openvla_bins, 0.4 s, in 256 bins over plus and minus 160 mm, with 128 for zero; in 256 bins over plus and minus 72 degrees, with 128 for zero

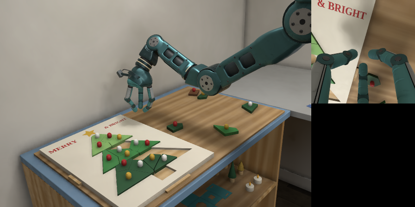R -59 14 1209, -1 92 39, 86 -19 47, 24, tips 0 -21 153, 17 10 152, -17 10 153. Base. Camera 566, -6 -92 -39

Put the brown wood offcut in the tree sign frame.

172 95 194 131 163 147 43 128 128 128 128 128 128 128 128 128 128 128 128
